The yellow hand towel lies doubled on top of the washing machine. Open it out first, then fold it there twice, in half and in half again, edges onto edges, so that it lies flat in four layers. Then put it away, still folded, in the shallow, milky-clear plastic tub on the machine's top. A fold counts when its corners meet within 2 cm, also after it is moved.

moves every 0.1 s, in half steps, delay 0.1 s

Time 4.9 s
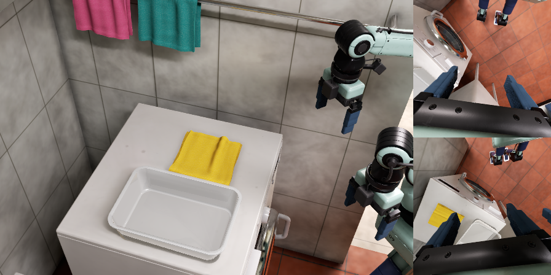C544 R579702475500600500546500411094e646671493 L589724413500600500546500411094e660678390

hold
R482516511500506500500
R450540528500516500500
R424562544500524500500
R410572551500528500500
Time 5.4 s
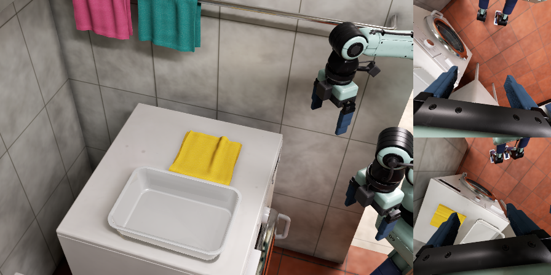C544 R572708478500600500540500408094e642671494 L590724413500600500546500411094e660678390

R409574552500528500500
R410574551500528500500
R412574552500528500500
R412574552500528500500
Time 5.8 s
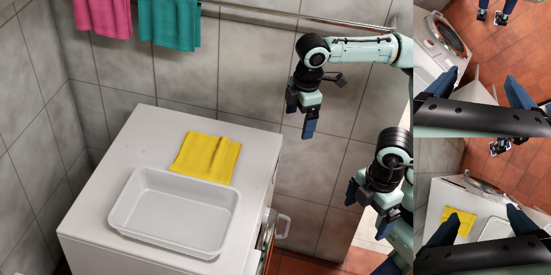C544 R558719486500600500525500403094e633673495 L590724413500600500546500411094e660678390

R410574551500528500500
R409574552501530501500
R410574551501530501500
R410576551500530503500
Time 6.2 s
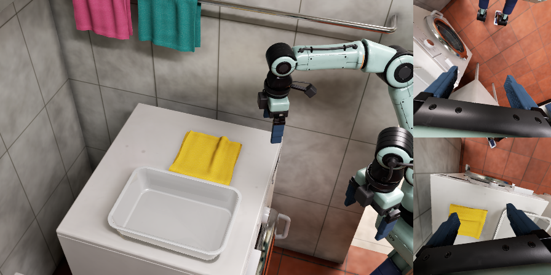C544 R543732495501600500508500400094e618679499 L589724413500600500546500411094e660678390

R412576552500530503500
R410576551500530503500
R410574553502526507500
R407576551503518514500
